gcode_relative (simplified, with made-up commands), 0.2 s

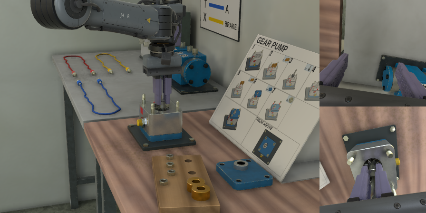R 341 -56 115, 0 0 -100, -100 0 0, 15. L 479 282 215, 0 0 -100, 0 100 0, 94. Base. Camera -37 -1259 500, 28 91 -31, 96 -29 0

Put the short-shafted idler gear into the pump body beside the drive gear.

T1 G91 G1 X0.4 Y-0.2 Z-8.4 A0.0 B0.0 C0.0 S0.0
